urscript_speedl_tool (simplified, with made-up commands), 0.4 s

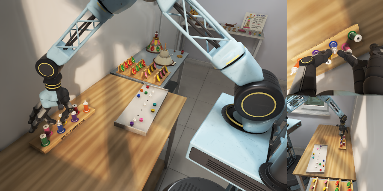R -359 614 634, -9 100 -3, -84 -9 -53, 16, tips 0 -22 175, 30 110 169, 0 17 178, -30 106 170. Camera 713, 4 58 81, 100 -6 0

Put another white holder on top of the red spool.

speedl(in_tool([0.001, 0.002, -0.035, 0.00, 0.00, 0.00]), a=5)
rq_move(228)
set_thumb([0.000, 0.007, 0.000])
set_index([0.000, 0.024, -0.019])
set_middle([0.000, 0.000, 0.000])
set_ring([0.000, 0.031, -0.022])
